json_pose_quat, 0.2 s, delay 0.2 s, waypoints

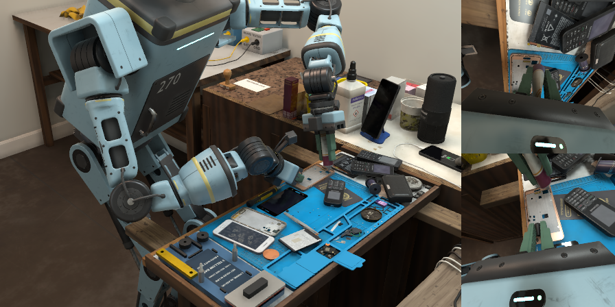R 452 40 784, 21 77 -60, 96 -27 0, 11. L 500 131 818, 30 -24 -93, 90 -24 35, 22. Base. Camera 945 -1145 1535, -45 76 -47, 86 51 0
{"right": {"position": [0.452, 0.040, 0.784], "rotation": [0.269, -0.713, -0.541, -0.355], "gripper": 0.011}, "left": {"position": [0.500, 0.131, 0.818], "rotation": [0.187, 0.787, 0.585, 0.049], "gripper": 0.022}, "base": [0.000, 0.000, 0.000]}

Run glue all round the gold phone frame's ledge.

{"right": {"position": [0.452, 0.040, 0.782], "rotation": [0.268, -0.714, -0.542, -0.351], "gripper": 0.008}, "left": {"position": [0.497, 0.119, 0.816], "rotation": [0.185, 0.788, 0.586, 0.046], "gripper": 0.020}}
